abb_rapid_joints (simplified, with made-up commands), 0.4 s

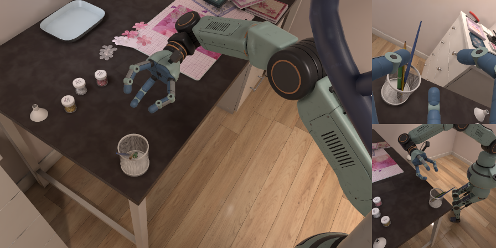R joints -25 52 57 64 100 -32, 409 445 1077, -69 68 -25, 70 71 1, 66, tips 0 -41 144, 36 20 143, -35 20 143. Torso joints 264. Camera -98 486 1685, 56 -19 -81, -22 -97 8
MoveAbsJ [-24.5,52.4,56.7,64.3,99.8,-31.6], v10, fine, tool0;
g_MoveTo 66.1;
Set_thumb [0.0,-41.4,143.5];
Set_index [35.8,20.4,143.3];
Set_middle [-35.2,20.3,143.5];
Set_torso [264.0];

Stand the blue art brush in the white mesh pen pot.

MoveAbsJ [-23.8,52.6,55.5,64.2,100.9,-30.9], v30, fine, tool0;
Set_thumb [0.0,-40.8,143.1];
Set_index [35.4,20.2,143.7];
Set_middle [-35.5,20.5,143.5];
